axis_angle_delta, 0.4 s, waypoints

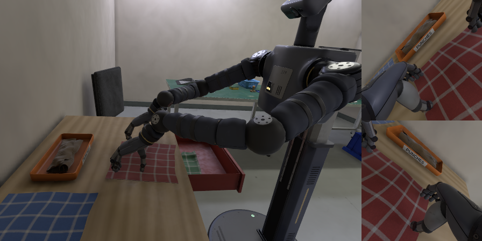R 645 -123 829, 0 0 -100, 100 -3 0, 68, tips 15 5 124, 21 88 125, 4 88 125, -13 89 122, -28 91 109. L 675 91 830, 1 0 -100, -97 24 -1, 68, tips 15 -6 125, 21 -88 126, 4 -88 125, -13 -88 121, -27 -90 109. Base. Camera 650 769 1279, -19 -91 -36, -98 17 9

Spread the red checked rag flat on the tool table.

right position: 0.1 0.2 -1.4; rotation: 0.26 -0.81 0.53 0.2; gripper: 6.8; thumb: 0.0 0.0 0.0; index: 0.0 0.0 0.0; middle: 0.0 0.0 0.0; ring: 0.0 0.0 0.0; little: 0.0 0.0 0.0
left position: -0.1 0.0 -1.3; rotation: 0.44 0.33 0.83 0.1; gripper: 6.8; thumb: 0.0 0.0 0.0; index: 0.0 0.0 0.0; ring: 0.0 0.0 0.0; little: 0.0 -0.1 0.0
base: 0.0 0.0 0.0
